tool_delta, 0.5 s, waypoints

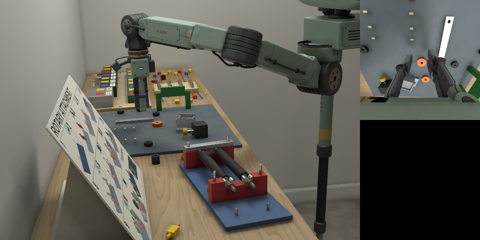R -138 395 1518, 1 100 0, -15 0 99, 36. Base. Camera 483, -1 29 96, 100 5 0

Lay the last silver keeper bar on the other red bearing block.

R527572525499501503500 B500500500
